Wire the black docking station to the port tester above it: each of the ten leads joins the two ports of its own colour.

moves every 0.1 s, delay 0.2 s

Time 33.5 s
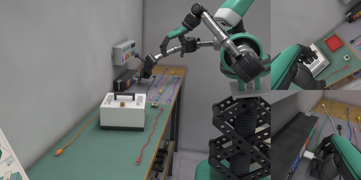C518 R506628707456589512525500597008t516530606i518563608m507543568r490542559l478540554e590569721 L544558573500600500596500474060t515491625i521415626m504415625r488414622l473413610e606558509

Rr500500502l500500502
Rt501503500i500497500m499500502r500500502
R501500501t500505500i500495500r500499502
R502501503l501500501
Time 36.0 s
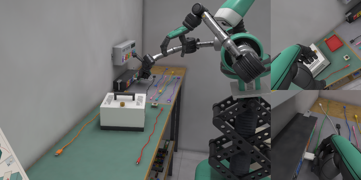C518 R505628709456589515532500595000t517538605i519555607m507543567r491540559l479540554e589569719 L544558573500600500596500474060t515491625i521415626m504415625r488414622l473413610e606558509

Rt500497501i499503500
R500499500t500494502i499507501m500500501r500500501l500500501
R500496500t501492501i499507500m500500504r500500503l500500502
R501493500t501491502i499506501m500501503r500501503
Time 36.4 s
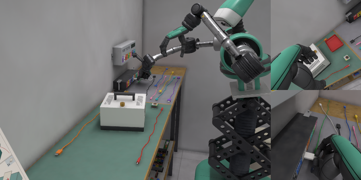C518 R505628709456589515532500595000t516536605i518558607m507543568r491540560l479540555e589569719 L544558573500600500596500474060t515491625i521415626m504415625r488414622l473413610e606558509

R504489499t501495501m500500504r500501503l500500502
R508486497t501499501m500500503r500500502l500500502
R508488497t500501500r499500502
R506492498r499500502l500500502
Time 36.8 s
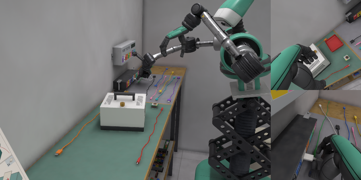C518 R506625709456589515531500595012t517527607i517565608m507544572r491541564l478540557e590567721 L543558573500600500596500474060t515491625i521415626m504415625r488414622l473413610e606558509

R504496499
Rr500500501l501500501
hold
hold
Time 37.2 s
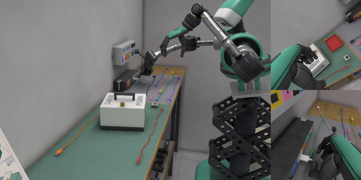C518 R508622708456589515531500595011t517528607i517565608m507543574r490540566l478540559e590566722 L544558573500600500596500473060t515491625i521415626m504415625r488414622l473413610e606558509

R505496499
R510492497500499499500
R517488496500493499500
R521488495500487500500
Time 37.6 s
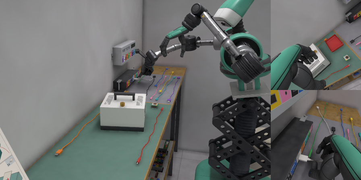C518 R510620707457589514531500595011t517529607i517565608m507543574r490540566l479540559e591565723 L543558573500600500596500473060t515491625i521415626m504415625r488414622l473413610e606558509

R520492496500484500500
R516497496500482500500
R513500497500481499500
R511500497500481500500
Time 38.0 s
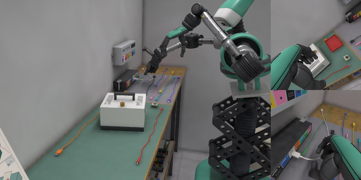C518 R518617705454589505510500600011t517529607i517565608m507543574r490540566l479540559e598563734 L544558573500600500596500473060t515491625i521415626m504415625r488414622l473413610e606558509

R510499497499481500500
R511499497499481500500
R511500498500481500500
R511501498500481500500
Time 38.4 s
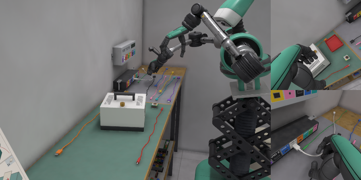C518 R522617703455589492482500598011t517529607i517565608m507543574r490540566l479540559e607561742 L544558573500600500596500473060t515491625i521415626m504415625r488414622l473413610e606558509

R511501497500481500500
R511501497500481500500
R511502497500481500500
R510502497500481500500
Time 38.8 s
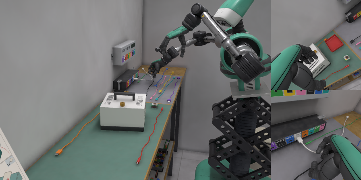C518 R527617701459589480456499590011t517529607i517565608m507543574r490540566l479540559e616560749 L544558573500600500596500473060t515491625i521415626m504415625r488414622l473413610e606558509

R510502497499481500500
R510502497499481500500
R511503498500481500500
R511503497500481500500
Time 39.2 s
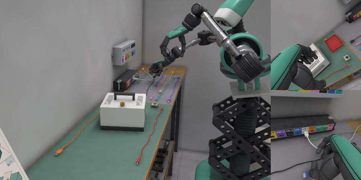C518 R531618700466589470433500574011t517529607i517565608m507543574r490540566l479540559e626560754 L544558573500600500596500473060t515491625i521415626m504415625r488414622l473413610e606558509

R510503497499481500500
R510503497499481500500
R510504497500481500500
R510505497500481500500
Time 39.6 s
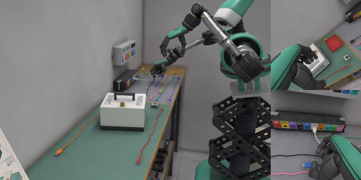C518 R536620698476589461415500553011t517529607i517565608m507543574r490540566l479540559e634560757 L544558573500600500596500473060t515491625i521415626m504415625r488414622l473413610e606558509

R508510498500482500500
R505514499500484500500e504498501
R501516500500489500500
R498514500
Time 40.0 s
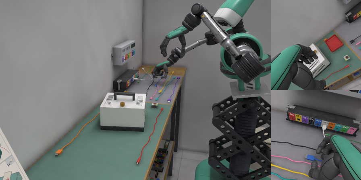C518 R540624697487589457404500529011t517529607i517565608m507543574r490540566l479540559e638560758 L544558573500600500596500473060t515491625i521415626m504415625r488414622l473413610e606558509

R498510500
hold
hold
hold
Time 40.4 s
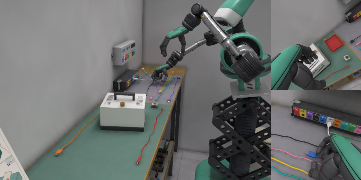C518 R539628697489589456403500525011t517529607i517565608m507543574r490540566l479540559e636561757 L544558573500600500596500474060t515491625i521415626m504415625r488414622l473413610e606558509

R497501500
R494505500
R490509499500499500500
R488512498
R491512499
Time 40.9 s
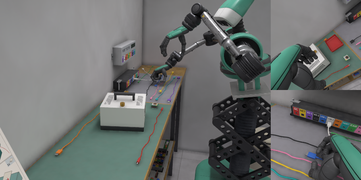C518 R537630697489589456403500525011t517529607i517565608m507543574r490540566l479540559e634561757 L544558573500600500596500474060t515491625i521415626m504415625r488414622l473413610e606558509

R496510500
R499508500
R500507500
hold
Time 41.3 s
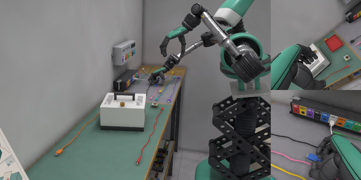C518 R534635696489589456403500524011t517529607i517565608m507543574r490540566l479540559e631563756 L544558573500600500596500473060t515491625i521415626m504415625r488414622l473413610e606558509

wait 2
R500501500t500505500i501495500
R501500500
Ri501495500
Ri500495500
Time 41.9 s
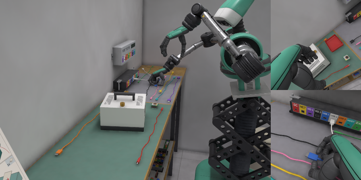C518 R535635696489589456403500524008t518530606i518563608m507543574r490540566l479540559e631563756 L544558573500600500596500473060t515491625i521415626m504415625r488414622l473413610e606558509

Rt500498500i500499499
Rt500501499i501497498m500500499r500500499l500500499
Rt500505498i501494497m500500497r500500497l500500497
R500500500t500506498i501493497
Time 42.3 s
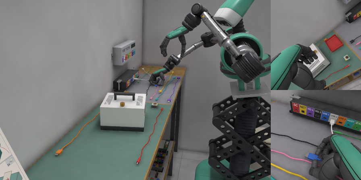C518 R535635696489589456403500524005t518532606i518560608m507543574r490540566l479540559e631564756 L544558573500600500596500474060t515491625i521415626m504415625r488414622l473413610e606558509

Rm500500497r500500497
Rt500506498i501493497m500500497r500500497l501501498
R500497500m500500497l501501498
R500494500m500500497r500500497l501501498
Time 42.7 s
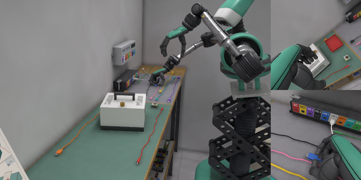C518 R535635696489589456403500524004t518533606i518559608m507543570r490540563l479540556e631563756 L544558573500600500596500474060t515491625i521415626m504415625r488414622l473413610e606558509

R500490500m500500497r500500497l500500498
R500489500
R500490500m500500497r500501497l500500498
R500492500
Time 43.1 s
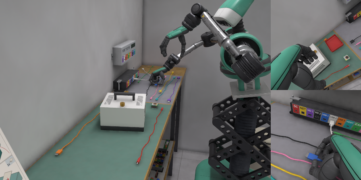C518 R535632696489589456403500524004t518533607i518559608m507543566r490540559l479541554e632562756 L544558573500600500596500473060t515491625i521415626m504415625r488414622l473413610e606558509

R500495500
Rm500501498r500501499l500501499
hold
hold
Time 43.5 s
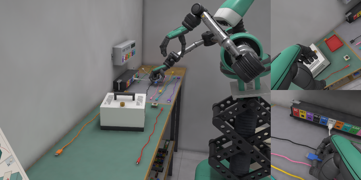C518 R535630696489589456403500524004t518533607i518559608m507544563r490541557l478541552e632562756 L544558573500600500596500473060t515491625i521415626m504415625r488414622l473413610e606558509

R502494499t500509496i502490495m500501500r499501499
R503488499500502500500
R500483499500507500500t500510495r500501499
R497482500500513500500t501510495i502489494
R494485500500517500500e493496498
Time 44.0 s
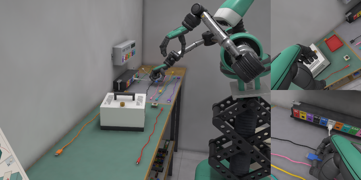C518 R535627696488589456404500527004t518533607i518559608m507545563r490542556l478542551e633561756 L544558573500600500596500473060t515491625i521415626m504415625r488414622l473413610e606558509

R492490500500518500500
R491492500500518500500
R491493500500518500500
R490494500501519500500
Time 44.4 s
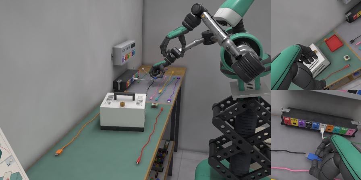C518 R532621696478589460413500549004t518533607i518559609m507545563r490543556l478542551e629560755 L544558573500600500596500474060t515491625i521415626m504415625r488414622l473413610e606558509

R490495500501519500500
R490496500500518499500
R490497501500518499500
R490498501501518500500
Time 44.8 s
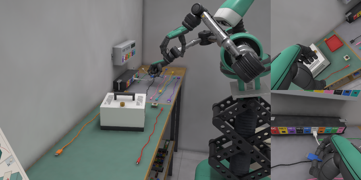C518 R528619697468589468429500570004t518533607i518559609m507545563r490543556l478542551e621561752 L544558573500600500596500474060t515491625i521415626m504415625r488414622l473413610e606558509

R491499500501519500500
R491499500500519500500e476499484
R490499500500518500500
R490500500500518499500
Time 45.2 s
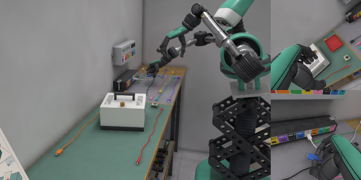C518 R523618698461589478450500587004t518533607i518559609m507545563r490543556l478542551e612561746 L544558573500600499596500474060t515491625i521415626m504415625r488414622l473413610e606558509

R490502500500518499500
R490503500500519500500
R490503500500519500500
R490503500500518500500
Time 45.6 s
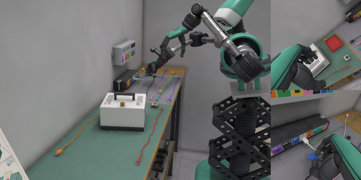C518 R519618698457589488475501597004t518533607i518559609m507545563r490543556l478542551e603562739 L544558573500600499596500474060t515491625i521415626m504415625r488414622l473413610e606558509

R490504500501518500500
R489505500501518500500
R488506501500518500500
R484510502500516500500
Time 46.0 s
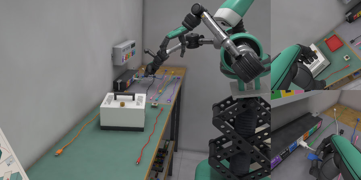C518 R515620699455589500501500600004t518533607i518559609m507545563r490543556l478542551e595565729 L544558573500600499596500474060t515491625i521415626m504415625r488414622l473413610e606558509

R480514503500513500500
R482513504500507500500
R487509503
R494505502
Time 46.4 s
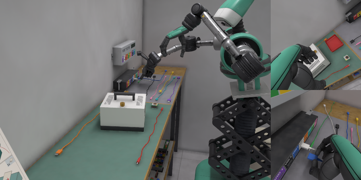C518 R507625700457590510523500597004t518533607i518559609m507545563r490543556l478542551e589568719 L544558573500600499596500474060t515491625i521415626m504415625r488414622l473413610e606558509

hold
hold
hold
R497500500500501501500
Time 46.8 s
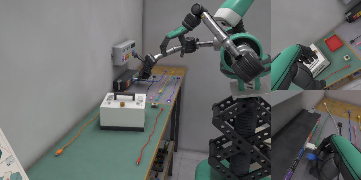C518 R505627701457590510523501597004t518533607i518559609m507545563r490543556l478542551e588569718 L544558573500600500596500473060t515491625i521415626m504415625r488414622l473413610e606558509

R494501500
R494501500500501501500
R495500500
R496500501
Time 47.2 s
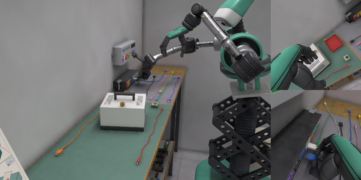C518 R503627701456589510524501597004t518533607i518559609m507545563r490543556l478542551e588569716 L544558573500600500596500474060t515491625i521415626m504415625r488414622l473413610e606558509

R496500501
hold
hold
hold
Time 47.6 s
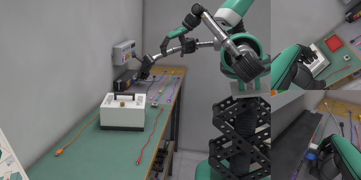C518 R502627701456589510524501597004t518533607i518559609m507545563r490543556l478542551e587569715 L544558573500600500596500473060t515491625i521415626m504415625r488414622l473413610e606558509

R497500501500501501500t501513494i503487493
R496500502501503501500t502520488i504481487m500500501r500500501
R495500502502504502500t503524485i504477483
R494501500503505502500i502477483r499500500
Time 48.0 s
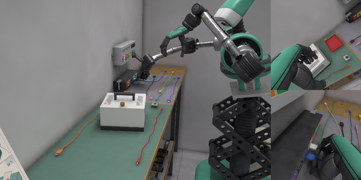C518 R502627701456589512526500596004t516533606i521559609m507545563r490543556l478542551e587569714 L544558573500600500596500473060t515491625i521415626m504415625r488414622l473413610e606558509

R494501500502504501500t506524485m500500499
R494501501501503500500
Ri505476482
hold
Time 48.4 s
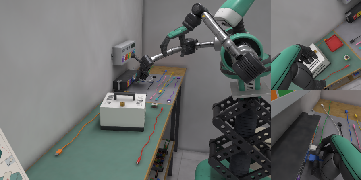C518 R501627702455588517532498595004t514534607i519559609m507545563r490542556l478542551e585570710 L544558573500600500596500473060t515491625i521415626m504415625r488414622l473413610e606558509

hold
R498501500t504513493i502486492
R501500499t501500500i500499500
R505501499501498499500t500499500i500501500
R509501498501496498500t500498500i501502500
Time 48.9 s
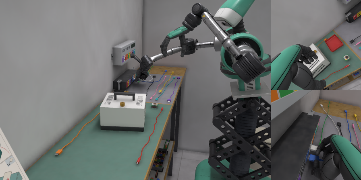C518 R501627702455588517532498595004t514534607i518559609m507545563r489542556l478542551e585570710 L544558573500600500596500474060t515491625i521415626m504415625r488414622l473413610e606558509

R511501497501495497500t499497501i500503500
R510500497501495498500t500497500i500504500m500500501r500500501
R506501496t502499500i500503499m500499505r500499504l500498504
R501500496500499499500t503500499i500502499m500499506l500499503
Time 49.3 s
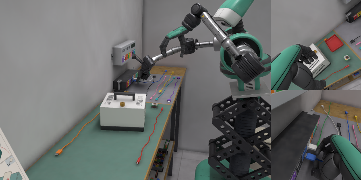C518 R504628701457589516527495596007t514531607i518562609m507545563r489542556l478542551e587569714 L544558573500600500596500474060t515491625i521415626m504415625r488414622l473413610e606558509

Ri500500499m499500506r500498507l501498506
Rm499500506l501499504
R500500500t501500500m500499505r500499505l501499504
Rm500499504
